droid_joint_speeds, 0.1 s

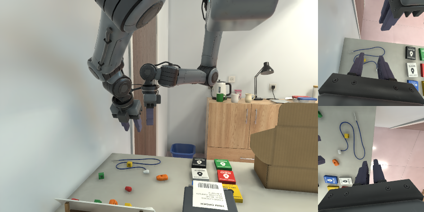R joints 2 13 -54 106 53 -102 167, 313 -58 156, 0 0 -100, 26 -97 0, 16. L joints 45 44 -85 103 -43 -8 -144, 350 63 164, -5 -58 -81, -100 8 0, 39. Torso joints 637. Base. Camera 128 792 380, 17 -97 -18, -99 -17 0

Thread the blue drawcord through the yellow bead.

[0.01, 0.00, 0.01, 0.00, 0.00, 0.00, -0.01, 0.83, 0.01, -0.01, 0.00, -0.01, 0.00, 0.00, 0.00, 0.59, 0.000, 0.072, 0.155, 0.00]
